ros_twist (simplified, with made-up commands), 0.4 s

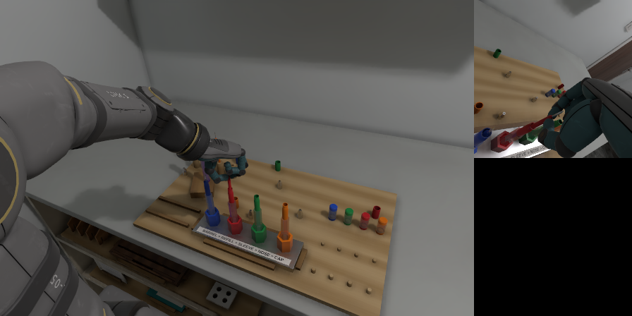R 399 29 976, 5 -3 -100, 70 -71 6, 0, tips 15 29 90, 16 43 91, 5 38 54. Base. Camera 23 -215 1354, 69 42 -59, 46 -89 -9

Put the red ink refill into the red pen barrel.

twist: {linear: {x: -0.001, y: -0.002, z: -0.052}, angular: {x: 0.00, y: 0.00, z: 0.00}}
gripper: {position: 0.000}
thumb: {thumb_x: 0.000, thumb_y: 0.000, thumb_z: 0.000}
index: {index_x: 0.000, index_y: 0.000, index_z: 0.000}
middle: {middle_x: 0.000, middle_y: 0.000, middle_z: 0.000}
cmd_vel: {linear: {x: 0.000, y: 0.000}, angular: {z: 0.000}}
